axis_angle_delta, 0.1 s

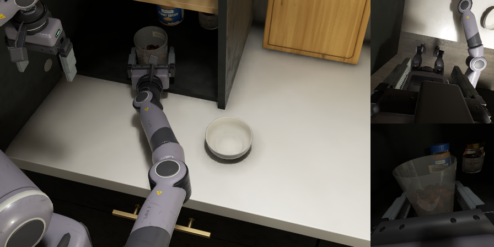R 783 -57 45, 96 26 -14, 26 -97 1, 94. L 404 14 381, 0 0 -100, 0 -100 0, 94. Camera -297 -510 1286, 56 19 -80, 28 -96 -4

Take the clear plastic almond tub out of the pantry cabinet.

right position: 0.5 0.2 -0.1
left position: 0.0 0.0 0.0
